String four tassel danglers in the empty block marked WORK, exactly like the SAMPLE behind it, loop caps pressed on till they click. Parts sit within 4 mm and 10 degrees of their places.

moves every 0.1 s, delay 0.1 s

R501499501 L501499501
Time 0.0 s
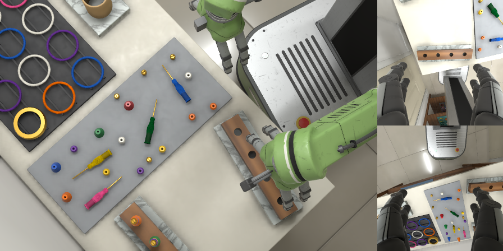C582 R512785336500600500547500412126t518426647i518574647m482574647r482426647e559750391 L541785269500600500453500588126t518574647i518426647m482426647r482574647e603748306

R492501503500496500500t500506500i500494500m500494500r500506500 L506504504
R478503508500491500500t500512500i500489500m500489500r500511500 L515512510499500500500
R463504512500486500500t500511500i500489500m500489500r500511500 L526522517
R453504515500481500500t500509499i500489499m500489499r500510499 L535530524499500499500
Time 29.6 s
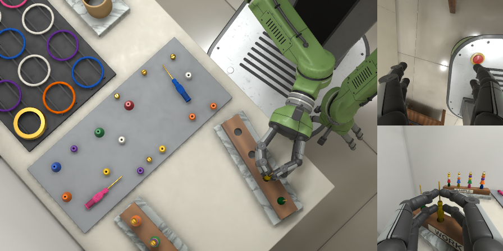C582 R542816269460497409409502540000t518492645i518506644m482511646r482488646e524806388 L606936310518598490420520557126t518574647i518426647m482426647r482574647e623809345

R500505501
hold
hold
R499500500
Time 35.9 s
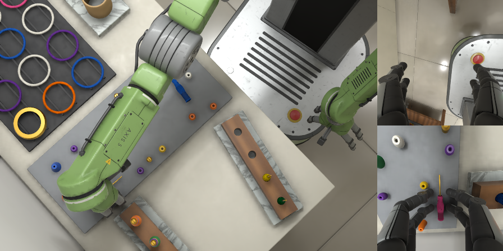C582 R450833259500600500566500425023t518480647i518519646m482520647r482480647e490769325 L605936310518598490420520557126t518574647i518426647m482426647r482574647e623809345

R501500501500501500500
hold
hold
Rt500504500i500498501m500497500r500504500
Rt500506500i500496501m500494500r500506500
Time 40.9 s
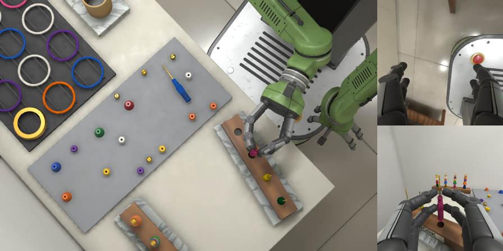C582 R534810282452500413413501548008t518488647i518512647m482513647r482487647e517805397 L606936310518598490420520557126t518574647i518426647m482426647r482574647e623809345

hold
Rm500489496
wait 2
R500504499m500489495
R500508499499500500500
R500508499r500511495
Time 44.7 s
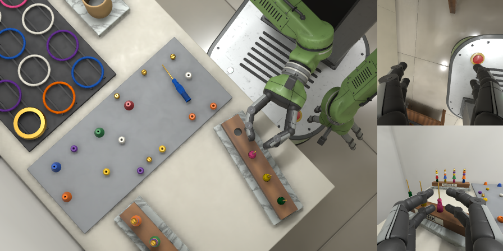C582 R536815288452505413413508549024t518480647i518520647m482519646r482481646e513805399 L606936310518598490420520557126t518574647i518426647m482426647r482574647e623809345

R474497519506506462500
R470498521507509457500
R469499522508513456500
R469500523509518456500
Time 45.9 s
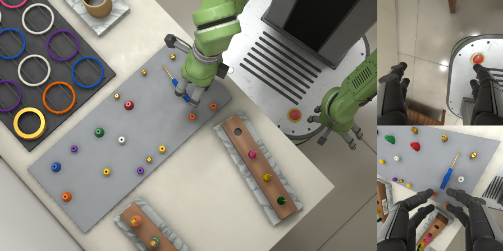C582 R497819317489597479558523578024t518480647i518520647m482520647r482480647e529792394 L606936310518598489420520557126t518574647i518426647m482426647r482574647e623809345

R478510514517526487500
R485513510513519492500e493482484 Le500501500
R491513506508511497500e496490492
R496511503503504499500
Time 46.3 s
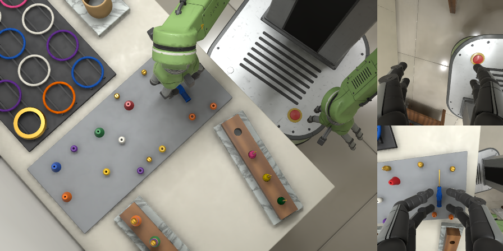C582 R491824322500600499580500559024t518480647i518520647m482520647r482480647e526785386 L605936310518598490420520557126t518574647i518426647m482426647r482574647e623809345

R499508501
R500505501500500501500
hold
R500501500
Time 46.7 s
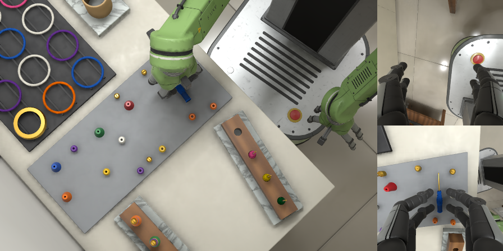C582 R490826322500600500581500559024t518480647i518520647m482520647r482480647e526787386 L605936310518598490420520557126t518574647i518426647m482426647r482574647e623809345

hold
hold
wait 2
R500509500
R500517500
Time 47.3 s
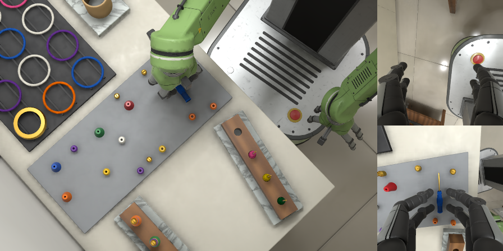C582 R490827322500600500581500559024t518480647i518520647m482520647r482480647e526788386 L605936310518598490420520557126t518574647i518426647m482426647r482574647e623809345

R500516500
R500511500
hold
hold
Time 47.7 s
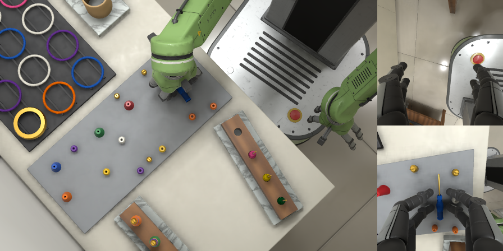C582 R490833322500600500581500559024t518480647i518520647m482520647r482480647e526791386 L605936310518598490420520557126t518574647i518426647m482426647r482574647e623809345

hold
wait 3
Rt500505500i500496500m500496500r500504500
Ri500495500m500495500r500505500
Rt500505500i500495500m500495500r500505500
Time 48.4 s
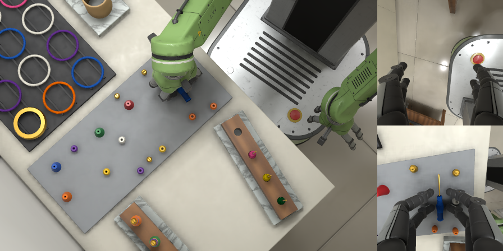C582 R490833322500600500581500559018t518484647i518518647m482518647r482483647e526791386 L605936310518598490420520557126t518574647i518426647m482426647r482574647e623809345

Rt500504500i500495500m500495500r500505500
Rt500503499i500496499m500496499r500504499
Rt500505498i500493497m500493497r500507497
R500498500
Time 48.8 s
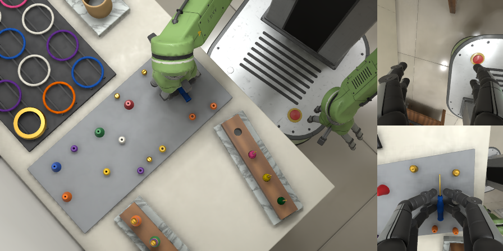C582 R490833322500600500581500559008t518488646i518512646m482514646r482486646e526791386 L605936310518598490420520557126t518574647i518426647m482426647r482574647e623809345

R501492500499499500500t500504499i500495499m500493498r500507498
R505485498496494503500t500502500i500498500m500494498
R512481493489484509500
R519480488483475514500
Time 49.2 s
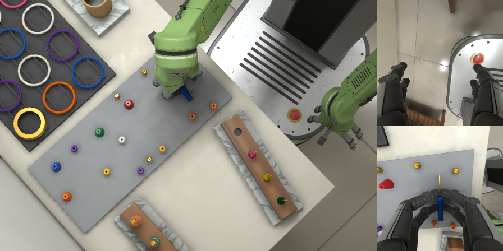C582 R492828320495600492573509567001t518491645i518508645m482513646r482487646e528791390 L605936310518598490420520557126t518574647i518426647m482426647r482574647e623809345

R523480486481469520500
R525481485481467525500
R526483484483468529500
R525484483485470532500e477507539 Le500500500
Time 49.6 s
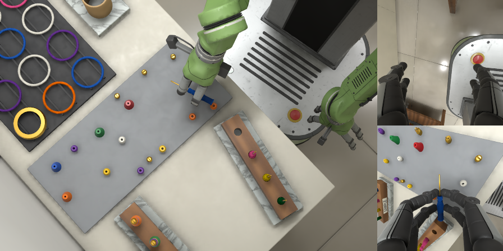C582 R502819313472587459525548584001t518491645i518508645m482513646r482487646e529795408 L606936310517598489420520557126t518574647i518426647m482426647r482574647e623809345

R525485482488472536500
R524486482490475539500
R525487482492478541500
R525487482494482543500
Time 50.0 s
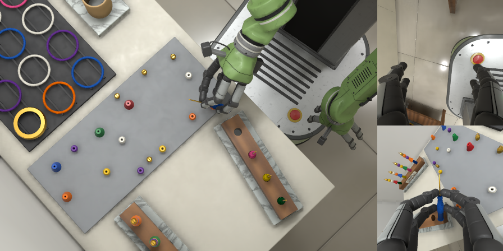C582 R513812304452556433463556574001t518491645i518508645m482513646r482487646e513797414 L606935310518598489420520557126t518574647i518426647m482426647r482574647e623809345

R525488481496486545500
R524490482498490545500
R522493484499494541500
R518496487499497535500
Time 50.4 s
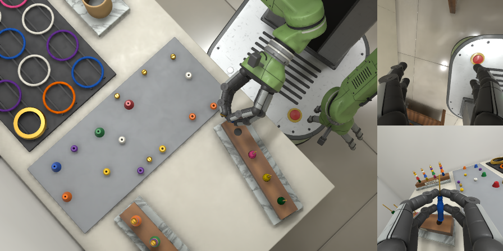C582 R523807296439517422425520563001t518491645i518508645m482513646r482487646e510800403 L605936310518598489420520557126t518574647i518426647m482426647r482574647e623809345

R513502490499499525500
R507508494500500515500
R502510498500500507500
R500508500
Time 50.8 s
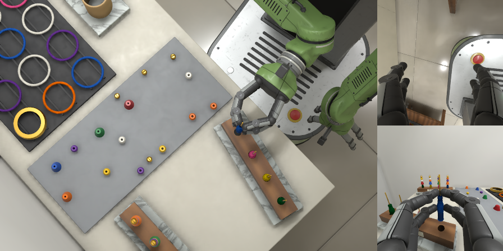C582 R527809294438500422422500562001t518491645i518508645m482513646r482487646e513803399 L606936310518598490420520557126t518574647i518426647m482426647r482574647e623809345

R500505500
R500503500
hold
hold
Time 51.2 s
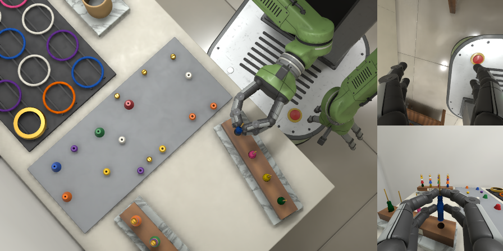C582 R527810293438500422422500562001t518491645i518508645m482513646r482487646e513803399 L606936310518598489420520557126t518574647i518426647m482426647r482574647e623809345

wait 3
R500505501499501500500
R500509502
R500509501499500501500
R500507500
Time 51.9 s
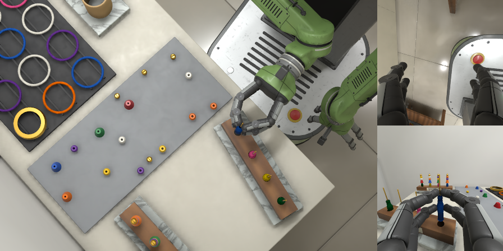C582 R527812294437499422422501563001t518491645i518508645m482513646r482487646e514804398 L606936310518598490420520557126t518574647i518426647m482426647r482574647e623809345

R500505500
R500504500
R500504500
R500503500
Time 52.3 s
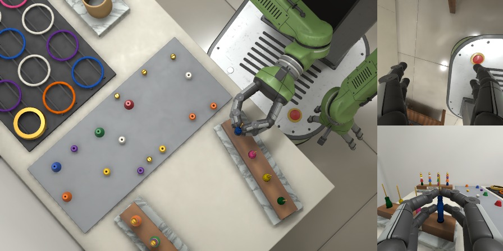C582 R527815294437498422422500563001t518491645i518508645m482513646r482487646e514804398 L606936310518598489420520557126t518574647i518426647m482426647r482574647e623809345

R500503501
R500503501
R500502500
hold
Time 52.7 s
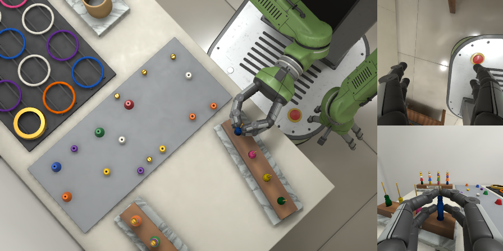C582 R527816294437498422422500563001t518491645i518508645m482513646r482487646e514804398 L606936310518598489420520557126t518574647i518426647m482426647r482574647e623809345

hold
R500505501
R500510501
R500511500
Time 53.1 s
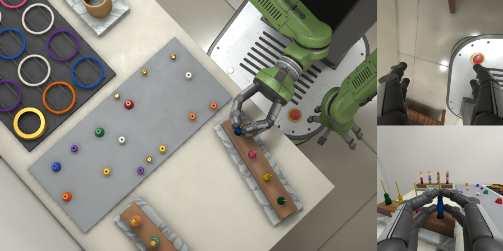C582 R527818294437498422422500563001t518491645i518508645m482513646r482487646e514805398 L606936310518598489420520557126t518574647i518426647m482426647r482574647e623809345

R500508500
R500504500
hold
hold
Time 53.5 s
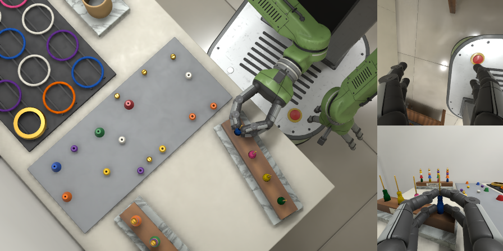C582 R527821294437498422422500563001t518491645i518508645m482513646r482487646e515805397 L606936310518598490420520557126t518574647i518426647m482426647r482574647e623809345

hold
Rt500499500i500501500m500495498r500505498
Rt500495501i500504501m500499500r500501499
Rt500491501i500509502m500504500r500496500
Rt500491501i500510502m500506500r500494500
Rm500506500r500494500
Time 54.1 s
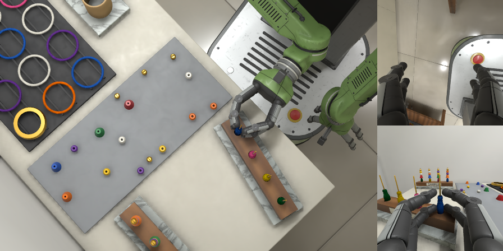C582 R527821294437498422422500563016t518484646i518515646m482516646r482484646e514805397 L606936310518598489420520557126t518574647i518426647m482426647r482574647e623809345

Rm500503500r500497500
hold
hold
R503497505
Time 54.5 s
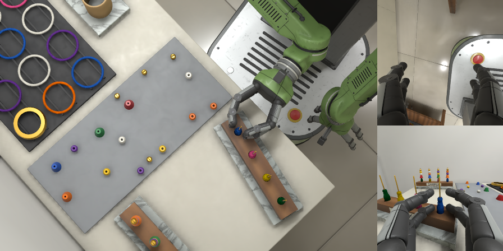C582 R527821294437498422422500563022t518481646i518519647m482519646r482481646e514805397 L606936310518598490420520557126t518574647i518426647m482426647r482574647e623809345

R510491513
R509486516501501499500
R501484513503502497500
R485487515507506493500
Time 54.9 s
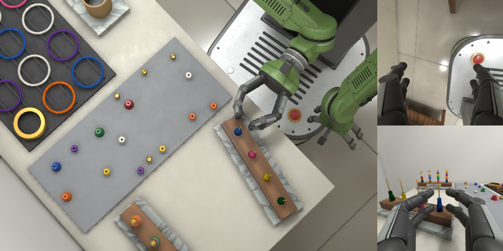C582 R529816300436501423423500564022t518481646i518519647m482519646r482481646e511803398 L606936310518598490420520557126t518574647i518426647m482426647r482574647e623809345

R468491521513511488500
R454496524516514484500
R445498522517516481500
R440498516516516480500
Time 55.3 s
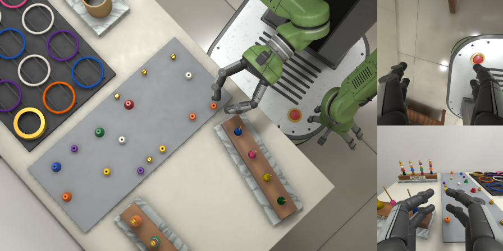C582 R511814309427533439436501577022t518481646i518519647m482519646r482481646e508798407 L605936310518598490420520557126t518574647i518426647m482426647r482574647e623809345

R437498508514515481500
R435499501512514483500
R436499496510512484500
R438500493508511485500
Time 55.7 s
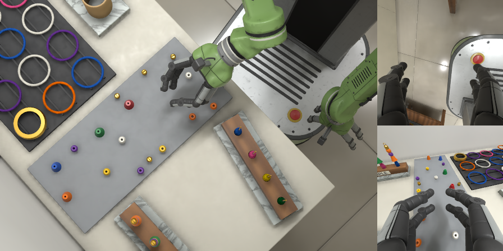C582 R484815311430561463453500588022t518481646i518519647m482519646r482481646e525797408 L606935310517598489420520557126t518574647i518426647m482426647r482574647e623809345

R441502492506510486500
R450506493505508488500
R463510496504506491500
R477512498502504495500
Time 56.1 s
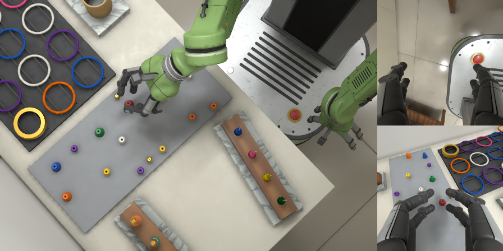C582 R463818308439576476463500593022t518481646i518519647m482519646r482481646e528798390 L605936310518598490420520557126t518574647i518426647m482426647r482574647e623809345

R491512499
R499509500
R501505501
R500503501
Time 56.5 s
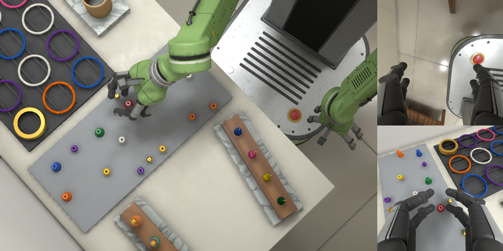C582 R461822308440577477465500594022t518481646i518519647m482519646r482481646e527799389 L606936310518598490420520557126t518574647i518426647m482426647r482574647e623809345

hold
hold
hold
R500509500
R499517500
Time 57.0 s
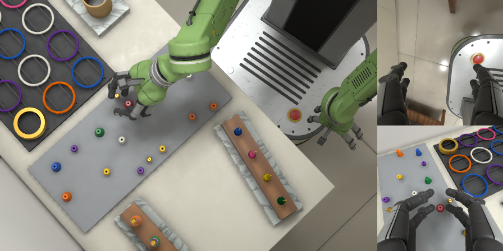C582 R461823308440577477465500594022t518481646i518519647m482519646r482481646e527800390 L605936310518598490420520557126t518574647i518426647m482426647r482574647e623809345

R499516500
R500511500
hold
hold
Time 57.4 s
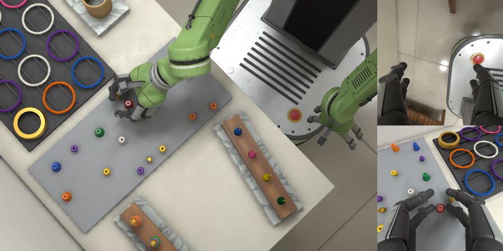C582 R460829308440577477465500594022t518481646i518519647m482519646r482481646e528801390 L605936310518598490420520557126t518574647i518426647m482426647r482574647e623809345

hold
R500500500
Rt500502500i500497500m500498500r500502500
Rt500505500i500495500m500496500r500504500
Ri500495500r500504500
Rt500504500i500495500m500496500r500505500
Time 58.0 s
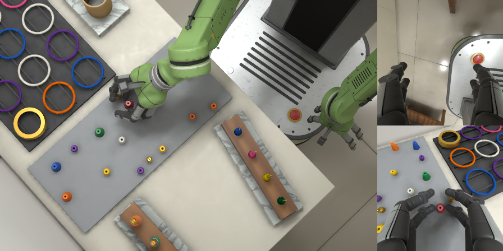C582 R460829308440577477465500594016t518484646i518516647m482517646r482483646e528801390 L605936310518598490420520557126t518574647i518426647m482426647r482574647e623809345

Rt500504500i500495500m500496500r500505500
Rt500504500i500495500m500496500r500505500
Rt500504500i500495500m500501500r500499500
Rt500504500i500494500m500501500r500499500
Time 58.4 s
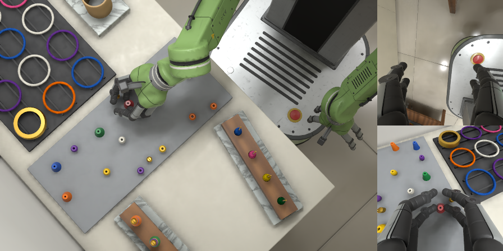C582 R460829308440577477465500594006t518489646i518511647m482515647r482486647e528801390 L606936310518598490420520557126t518574647i518426647m482426647r482574647e623809345

Rt500504501i500494500
Rt500504500
Rt500501499i500497499m500497499r500503499
Rt500505497i500491496m500491497r500510497
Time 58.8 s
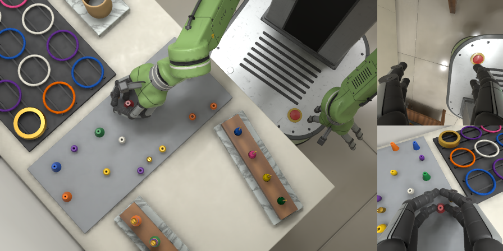C582 R460829308440577477465500594000t518493647i518506648m482515647r482485647e528801390 L605936310518598490420520557126t518574647i518426647m482426647r482574647e623809345

R500498500t500504498i500493497m500493498r500508498
R501493500
R505487498
R518481490500498500500
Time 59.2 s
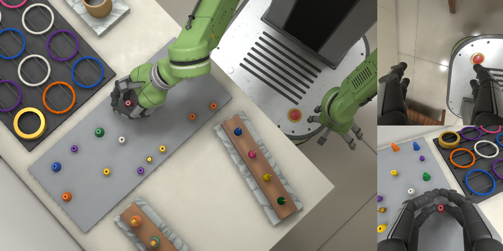C582 R461827308440577477465500594000t518493646i518505647m482514646r482487647e528800390 L605936310518598490420520557126t518574647i518426647m482426647r482574647e623809345

R531478482500496500500
R541479476500495500500t500503499
R547480472500495499500i500495498
R550480471500494499500
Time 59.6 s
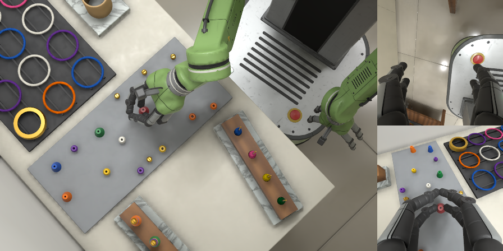C582 R475818299441576474460500591000t518493647i518505647m482514646r482487647e526798385 L606936310518598489420520557126t518574647i518426647m482426647r482574647e623809345

R551480470500494500500t500503498
R551481470500494500500
R551481470500494499500
R551480470500493499500
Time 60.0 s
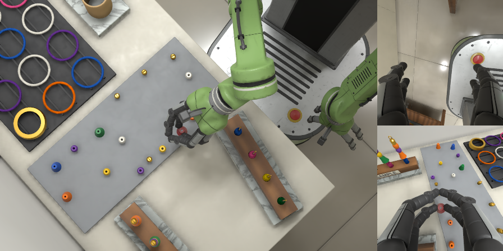C582 R497810286443576469452500588000t518492646i518505647m482514646r482487647e527794374 L605936310518598490420520557126t518574647i518426647m482426647r482574647e623809345

R551480470500493499500
R551481470500494499500
R551481470500494500500i500496498
R550482470500494500500
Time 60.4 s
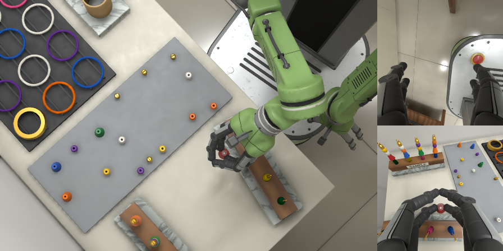C582 R520802273447577464444500583000t518492646i518505647m482514646r482487647e534787360 L606936310518598490420520557126t518574647i518426647m482426647r482574647e623809345

R550483471500494499500
R546487473499494499500t500502499
R542492476499494499500i500496498
R533500482499495499500
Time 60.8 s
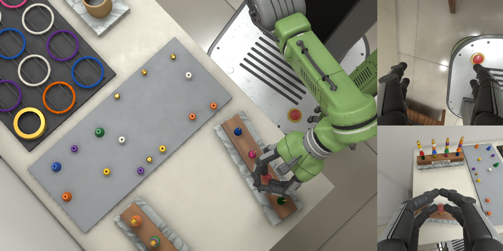C582 R541795261449577460438499578000t518492646i518505647m482514646r482487647e544780347 L606936310518598490420520557126t518574647i518426647m482426647r482574647e623809345

R523506487499496499500
R512509492
R505508497
R501506500
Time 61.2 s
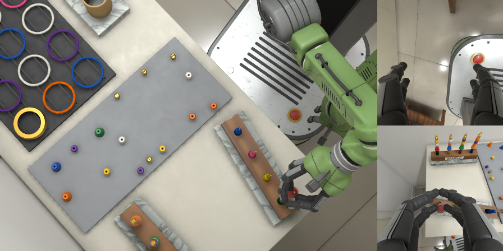C582 R550798255451577458434500576000t518492646i518505646m482514646r482487647e547780345 L606936310517598490420520557126t518574647i518426647m482426647r482574647e623809345

R500503500
hold
hold
R499500501
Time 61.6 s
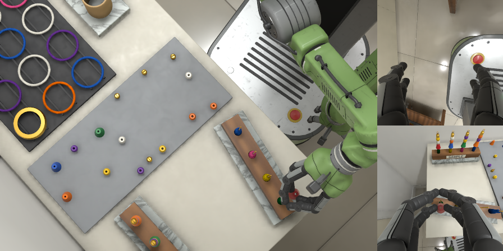C582 R551799255452577458434500575000t518492646i518505646m482514646r482487647e547780345 L606936310517598490420520557126t518574647i518426647m482426647r482574647e623809345

hold
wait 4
R500499502
hold
hold
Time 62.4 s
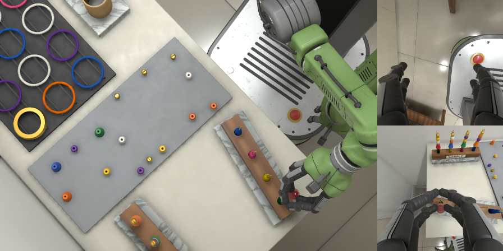C582 R551799255452577457434501575000t518492646i518505646m482514646r482487647e547780345 L606936310517598490420520557126t518574647i518426647m482426647r482574647e623809345

R499500501
hold
Ri500497498
R495500498
R491500494
R491500493
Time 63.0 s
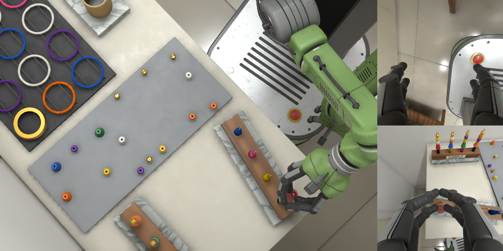C582 R549800254452577458434500575000t518492646i518505646m482514646r482487647e547781344 L606936310517598490420520557126t518574647i518426647m482426647r482574647e623809345

R493500495
R496501498
R498502500
R499504501
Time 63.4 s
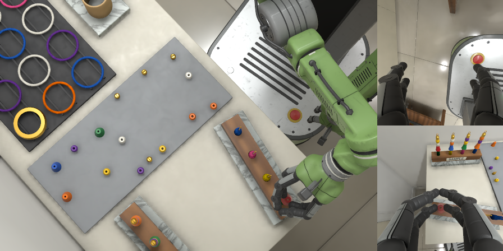C582 R547800252452577458434501575000t518492646i518505646m482514646r482487647e546781343 L606936310517598490420520557126t518574647i518426647m482426647r482574647e623809345

R499506501
R500510501
R500515501
R500520501
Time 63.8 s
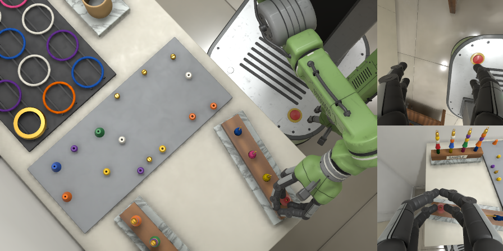C582 R547805252452577458434500575000t518492646i518505646m482514646r482487647e546783344 L606936310517598490420520557126t518574647i518426647m482426647r482574647e623809345

R499523502
R499520501
R499513501
R500506501
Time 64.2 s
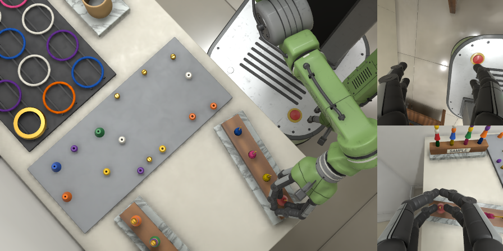C582 R547813252452577458434500575000t518492646i518505646m482514646r482487647e545786346 L606936310517598490420520557126t518574647i518426647m482426647r482574647e623809345

hold
hold
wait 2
Rt500499499i500500499m500496499r500503498
Rt500493500i500508500m500501499r500498499
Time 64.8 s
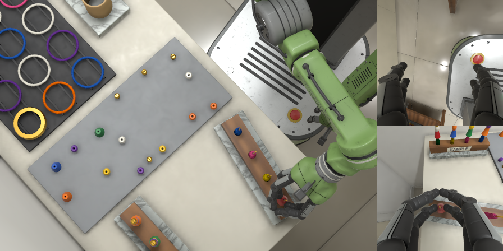C582 R547814252452577458434500575000t518492646i518506646m482514646r482487647e545786346 L606936310517598490420520557126t518574647i518426647m482426647r482574647e623809345

Rt500488501i500514501m500504500r500494500
Rt500489501i500514501m500505500r500494500
Rm500505501
Rt500498500i500504500m500503500
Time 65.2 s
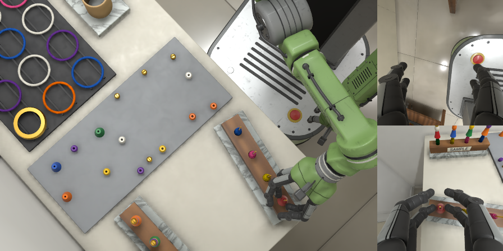C582 R547814252452577458434500575023t518480647i518519647m482518646r482482647e545786346 L606936310517598490420520557126t518574647i518426647m482426647r482574647e623809345

Rm500501500
hold
Rt500501500i500499500
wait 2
R500498501
R499488501
R499477501
